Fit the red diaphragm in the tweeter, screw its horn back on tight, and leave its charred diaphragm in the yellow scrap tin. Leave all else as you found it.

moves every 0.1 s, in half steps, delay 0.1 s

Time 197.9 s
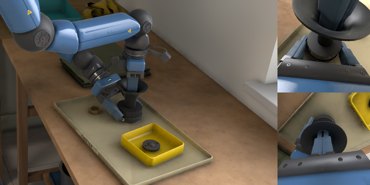C528 R513665550500600500504500400004e450602500 L515680549570546445438500422081e413601577

R500500498500596500500
R500500498500600500500
R498500498500602500500
R498500498500600500500
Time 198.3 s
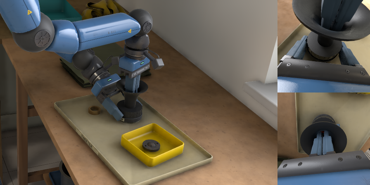C528 R513665550501600500437501422006e450602500 L515680549570546445438500422081e413601577

R498500498500600502500
R498500498500602502500
R498500498500602500500
R498500498500600502500
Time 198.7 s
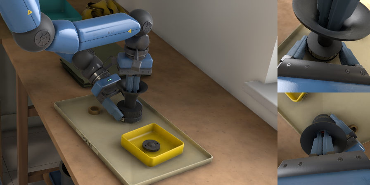C528 R513665550501600500401501489006e450602500 L515680549570546445438500421081e413601577

R498500498500600502500
R498500498500602500500
R498500498500602502500
R498500498500600502500
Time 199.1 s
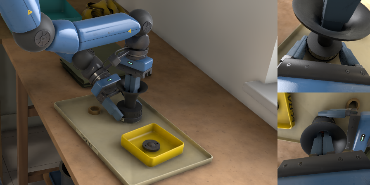C528 R514665550501600500421501561006e450602500 L515680549570546445438500422081e413601577

R498500498500600500500
R498500498500602500500
R498500498500602502513
R498500498500600502500
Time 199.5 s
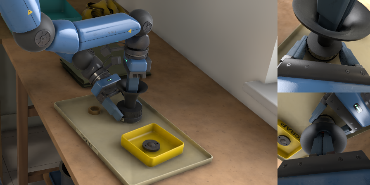C528 R514665550500600500487500599006e450602500 L515680549570545445438500422081e413601577

R498502500500598500500
R498504500500590500500
R498504500500582500500
R498506500500570500500
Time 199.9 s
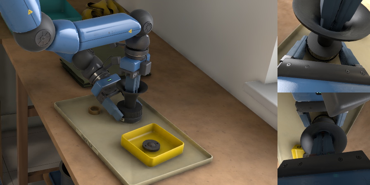C528 R514665550500600500556500583006e451602501 L515680549570546445438500422081e413601577

R498506500500558500500
R498506500500548500500
R498506500500542500500
R498506500500540500500
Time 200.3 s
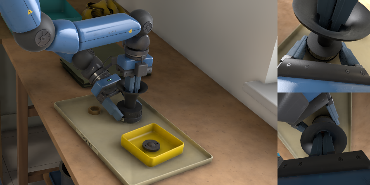C528 R514665549500600500588500548007e451602501 L515680549570546445438500421081e413601577

R498506500500540500500
R498506500500542500500
R498506500500540500500
R498506500500540500500
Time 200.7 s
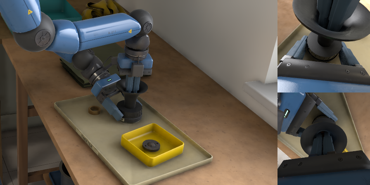C528 R513665550500600500598500518007e451602501 L515680549570546445438500421081e413601577

R498506500500540500500
R498506500500540500500
R498506500500540500500
R498506500500540500500
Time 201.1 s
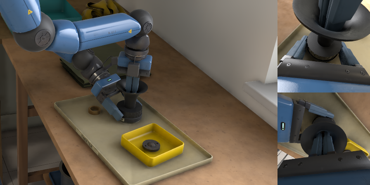C528 R513665550500600500599500488007e451602501 L515680549570545445438500421081e413601577

R500506500500540500500
R500506500500542500500
R500506500500538500500
R500506500500522500500
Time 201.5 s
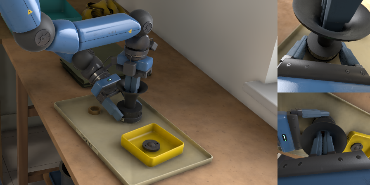C528 R513666550500600500590500457007e451602501 L515680549570546445438500421081e413601577

R500506500500508500500
hold
hold
R500506500500500500495
hold
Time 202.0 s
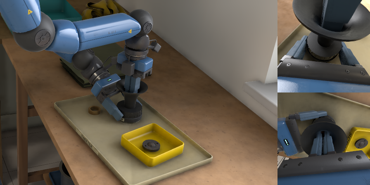C528 R513666550500600500585500448007e451602501 L515680549570545445438500421081e413601577

hold
R500504500
hold
hold
hold
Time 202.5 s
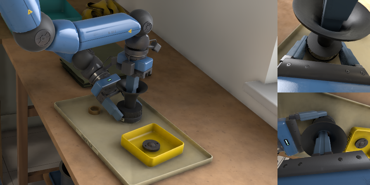C528 R513666550500600500585500448000e451602501 L515680549570546445438500421081e413601577

hold
R500500498500496500500
R500494500500488500500
R500488500500480500500
R500484500500470500500
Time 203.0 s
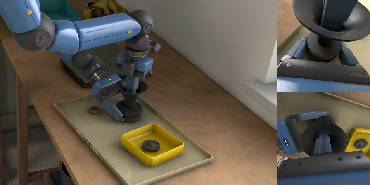C528 R513666550500600500587500451000e450602500 L515680549570546445438500421081e413601577

R500488500500456500500
R500494500500436500500
R500498500500418500500
R500498500500406500500
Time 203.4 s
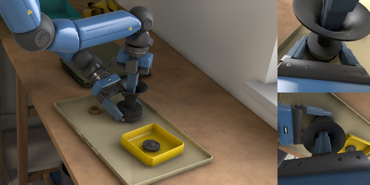C528 R513663550500600500597500476000e450602500 L515680549570545445438500421081e413601577

R500500500500402500500
R500500498500400500500
R500500498500402502500
R500500500500408502500
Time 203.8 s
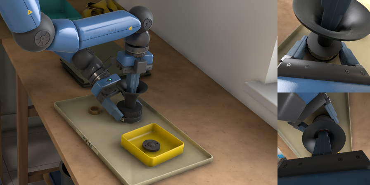C528 R513663550500600500584500554000e450602500 L515680549570545445438500421081e413601577

R500502500500418500500
R500506500500440500500
R500510500500460500500
R500510500500472500500
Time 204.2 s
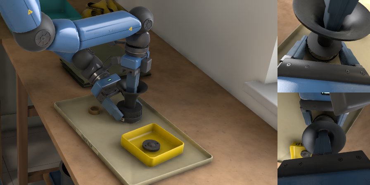C528 R513664550500600500538500592000e451602501 L515680549570545445438500421081e413601577

R500508498500482500500
hold
hold
R500502500500506500519
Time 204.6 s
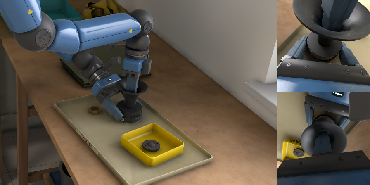C528 R513665550500600500524500597000e451602501 L515680549570545445438500421081e413601577

R498502500500512500500
R498502500500524500500
R500502498500536500500
R500504498500542500500
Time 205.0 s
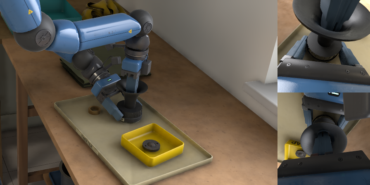C528 R513666550500600500534500594002e451602501 L515680549570545445438500422081e413601577

R500504500500542500500
R500504500500534500500
R500500500500500500500 L500500500500500500500
hold
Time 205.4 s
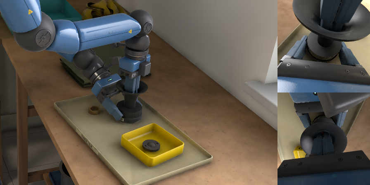C528 R513666550500600500556501583006e451602501 L514680548568546443436500423081e414600578

hold
hold
hold
hold
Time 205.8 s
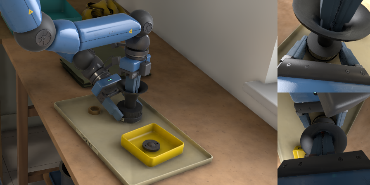C528 R514666550500600500554500584007e451602501 L515680549569545444437500422081e414601577

hold
R498500498500498500495 L498500498500502500513
hold
hold
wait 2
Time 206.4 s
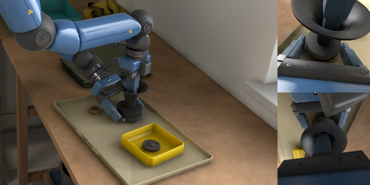C528 R513666550500600500553500584000e451602501 L514680548569545443437500423094e414601577

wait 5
L502498500
hold
hold
R500498500 L496498502
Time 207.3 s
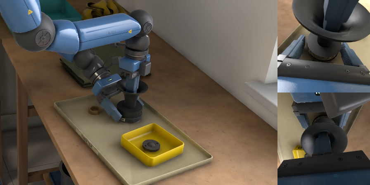C528 R513666550500600500553500585000e451602501 L515679548569545443436500423094e414600577

R500494500 L492494506
R500482500 L482488514
R500468500 L475480521
R498458496 L463472527
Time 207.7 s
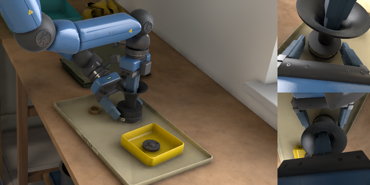C528 R514664549500600500553500585000e451602500 L513678550569546443436500423094e410602578

R498452492500502500540 L455464535
R501454480500504500540 L451458539
R505460468500508500540 L451456541
R509470452500512500540 L455460537
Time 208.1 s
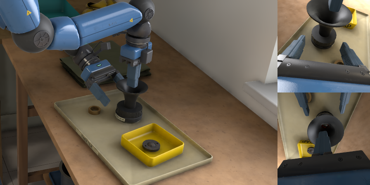C528 R513654547500600500554500584000e450602499 L504671558569546443436500423094e393608578

R510478442500514500540 L463464529
R510484434500516500540 L475474521
R510484434500516500540 L484484512
R508486440498514500540 L492492506
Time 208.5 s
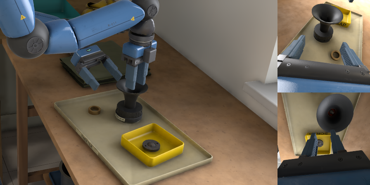C528 R515649535500600500563500578044e448604494 L495663565569546443437500423094e383609577

R507488450498512500536
R507492464500508500500
R503496478500506500500
R502498490
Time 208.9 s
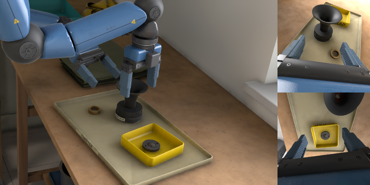C528 R517646524500600500570500572094e447605490 L494662566569546443436500423094e381609577

hold
hold
hold
hold
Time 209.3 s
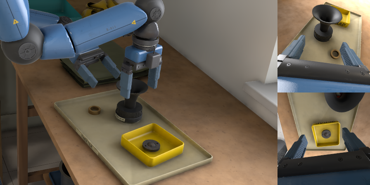C528 R517646522500600500571500571094e447605489 L494662566569545443436500423094e382609577

hold
hold
hold
hold
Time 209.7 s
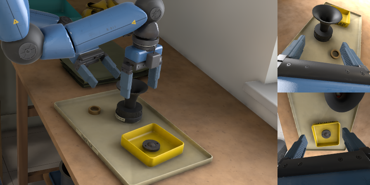C528 R518646522500600500571500571094e447605490 L494662566569545443436500423094e382609577

hold
hold
hold
hold
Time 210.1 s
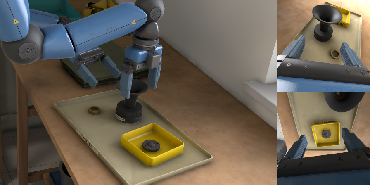C528 R518646522500600500571500571094e447605490 L494662566569545443436500423094e382609577

done
